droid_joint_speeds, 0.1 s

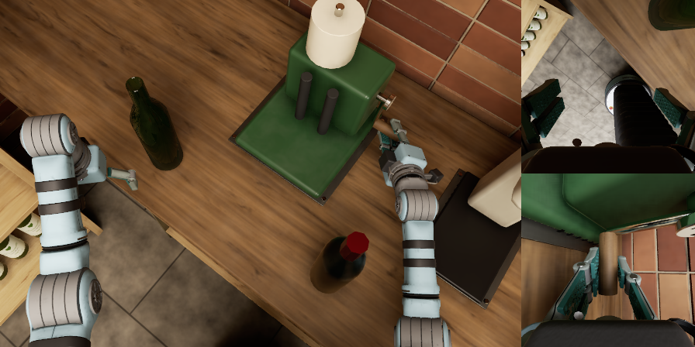R joints 30 25 69 21 -36 -73, 639 -415 937, 89 -15 -43, 36 -35 87, 23. L joints 70 0 45 0 -115 0, 553 212 1005, 0 0 -100, 0 -100 0, 120. Torso joints 366. Camera 219 -52 1820, 37 -6 -93, -13 -99 1

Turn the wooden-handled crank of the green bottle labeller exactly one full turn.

[-0.09, 0.03, 0.12, 0.00, -0.03, 0.06, 0.48, 0.00, -0.01, 0.00, -0.01, 0.00, 0.00, 0.00, 0.000]
